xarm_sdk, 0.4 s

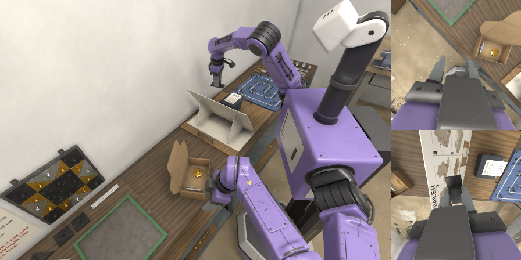R 393 -489 337, 0 -1 -100, -35 -94 0, 28. L 424 193 313, 43 -1 -90, -2 -100 0, 50. Base. Camera 386 493 976, 12 -69 -72, -99 -8 -9
right.set_servo_cartesian([392.5, -489.3, 336.7, 179.8, -0.2, -20.2])
right.set_gripper_position(249)
left.set_servo_cartesian([424.5, 192.6, 312.6, -180.0, -25.7, -0.9])
left.set_gripper_position(451)
base.move(0.0, 0.0, 0.0)

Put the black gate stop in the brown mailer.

right.set_servo_cartesian([468.3, -367.2, 340.5, 180.0, 0.2, -15.9])
right.set_gripper_position(190)
left.set_servo_cartesian([424.2, 192.9, 312.4, -180.0, -25.7, -0.9])
